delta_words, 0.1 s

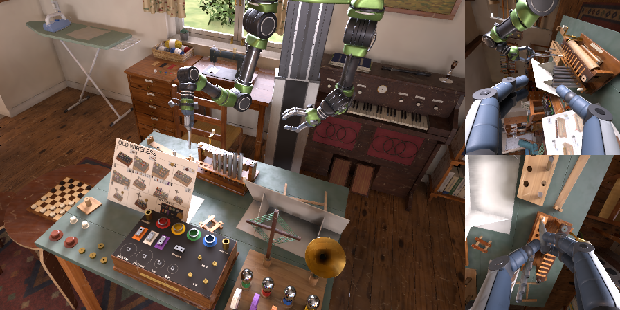R -175 828 1197, -1 100 6, 3 -6 100, 5, tips 0 -11 145, 12 9 146, -12 14 146. L 271 776 1177, -96 27 4, 27 96 4, 44, tips 0 31 145, 12 -31 147, -12 -30 147. Base. Camera 1133, 2 64 77, 100 -3 0

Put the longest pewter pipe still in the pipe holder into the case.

R right 70 down 24 near 26 tipaway 0 close 5t500507497i500495498m500491497 L right 0 close 1t500500500i500500499m500500500
